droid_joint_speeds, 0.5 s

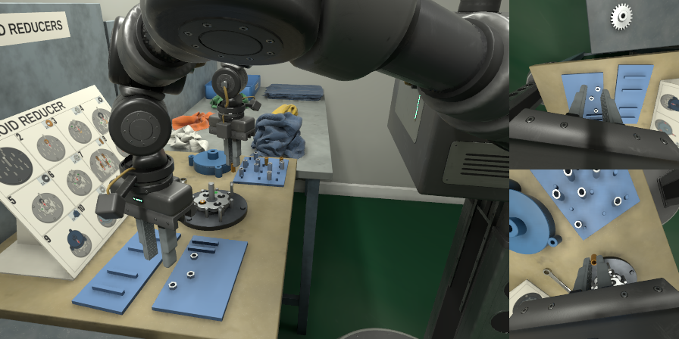R joints 109 10 -118 99 -63 15 108, 515 -94 934, 0 0 -100, -94 34 0, 11. L joints 117 40 -126 105 -67 15 45, 520 331 967, 0 0 -100, 96 -28 0, 26. Torso joints 721. Base. Camera 300 713 1306, 17 -89 -43, -98 -19 0

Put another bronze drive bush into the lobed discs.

[-0.07, -0.43, 0.00, -0.41, 0.03, 0.13, 0.07, 0.95, 0.00, 0.00, 0.00, 0.00, 0.00, 0.00, 0.00, 0.76, 0.000, 0.000, 0.000, 0.000]
